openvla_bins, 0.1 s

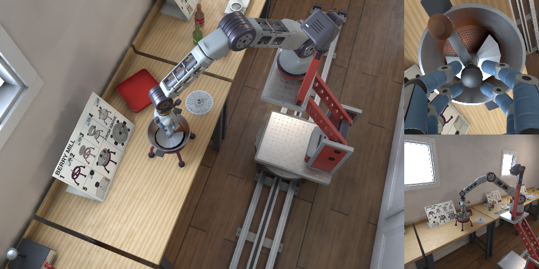R -155 -36 1661, 2 42 91, 71 64 -31, 26, tips 19 -21 146, 18 21 146, -18 21 146, -18 -21 147. Base. Camera 1703, -2 -42 -91

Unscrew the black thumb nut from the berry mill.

128 128 128 129 147 167 50 128 128 128 128 128 128 128 128 128 128 128 128 128 128 128
